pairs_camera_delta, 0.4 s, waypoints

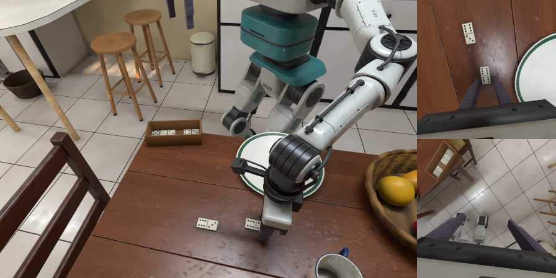R -100 -430 839, 4 70 72, -54 -59 60, 128. L 133 207 559, -1 68 73, 25 -71 66, 39. Camera 567, -4 -69 -72

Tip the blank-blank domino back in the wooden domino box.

R: position x=+0 y=+0 z=+0 | L: position x=-8 y=-32 z=-25 grip=+22
